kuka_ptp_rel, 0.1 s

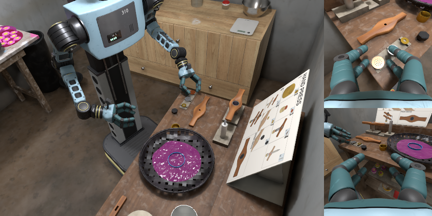R joints -48 -4 15 122 91 -60 -10, 304 -146 882, 66 71 -24, 73 -68 0, 55, tips 19 -36 131, 19 35 131, -19 35 131, -19 -36 131. L joints -47 14 3 126 40 -27 57, 357 212 831, 77 -30 -57, -36 -93 0, 43, tips 19 30 131, 19 -29 131, -19 -29 131, -19 28 131. Torso joints 757. Base. Camera 1025 -523 1745, -55 42 -72, 67 74 -8

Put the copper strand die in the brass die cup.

R: GRIP(55.6)
L: GRIP(36.6)
L: SET_thumb({thumb_x 0.0, thumb_y -5.0, thumb_z 0.4})
L: SET_index({index_x 0.0, index_y 5.3, index_z -0.2})
L: SET_middle({middle_x 0.0, middle_y 5.3, middle_z -0.2})
L: SET_ring({ring_x 0.0, ring_y -5.2, ring_z -0.7})
